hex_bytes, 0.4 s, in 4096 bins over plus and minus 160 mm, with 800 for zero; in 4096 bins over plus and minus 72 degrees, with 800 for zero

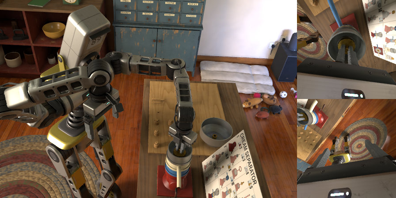R -119 706 675, 0 100 0, -57 0 -82, 110. L 177 1005 827, 0 100 0, 77 0 -64, 11. Base. Camera 2036, 3 66 75, 100 -4 0

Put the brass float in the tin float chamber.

800800800800800800000800800800800800800BA4800800800
